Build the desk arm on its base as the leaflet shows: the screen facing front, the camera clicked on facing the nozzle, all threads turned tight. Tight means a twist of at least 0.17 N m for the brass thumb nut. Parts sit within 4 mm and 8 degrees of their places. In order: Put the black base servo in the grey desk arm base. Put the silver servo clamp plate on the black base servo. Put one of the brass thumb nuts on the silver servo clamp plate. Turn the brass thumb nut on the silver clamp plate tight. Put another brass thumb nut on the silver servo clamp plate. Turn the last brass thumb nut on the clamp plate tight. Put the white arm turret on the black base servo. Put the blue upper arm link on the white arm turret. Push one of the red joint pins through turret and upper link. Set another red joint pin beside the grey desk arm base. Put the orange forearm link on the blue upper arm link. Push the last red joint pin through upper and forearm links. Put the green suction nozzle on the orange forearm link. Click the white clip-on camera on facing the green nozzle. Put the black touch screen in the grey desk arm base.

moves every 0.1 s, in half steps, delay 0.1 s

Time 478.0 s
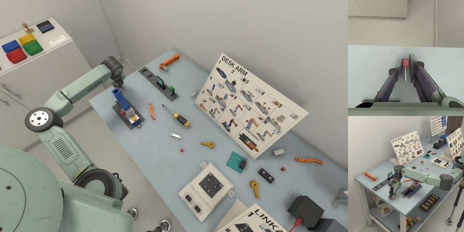C560 R404689418472591531574500568015e371632324

R500500500
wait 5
R500500500500500500517
R500500498
hold
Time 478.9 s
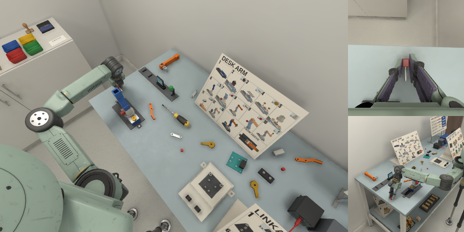C560 R404690418472591531574500568015e371632324

hold
hold
hold
hold
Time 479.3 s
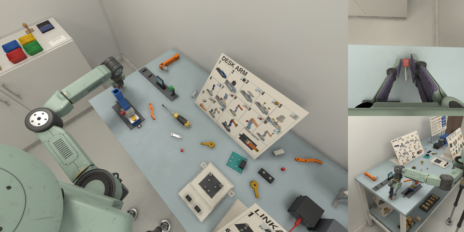C560 R404690417472591531574500568027e371632324

hold
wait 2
R502484500
R504466497
R505446495
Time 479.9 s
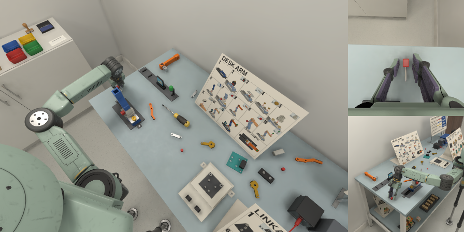C560 R404689418472591531573500568032e371631324

R505438493
R505446495
R505458495
R504480497
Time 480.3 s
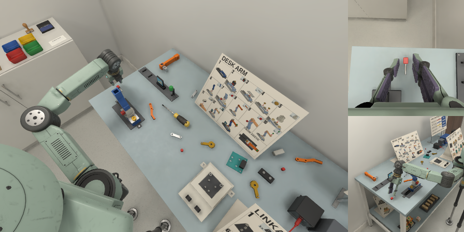C560 R406677416472591531574500568032e372626322

R500492500
hold
hold
hold
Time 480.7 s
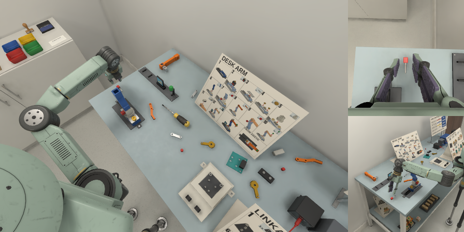C560 R406675416472591531574500568033e373625322

B502504500
B504512500
B508521500
B511529500
B513534500
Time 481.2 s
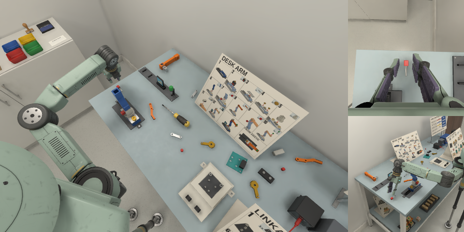C560 R402674419471591531574500568032e369625325

B514537500
B515540500
B515539500
B514537500
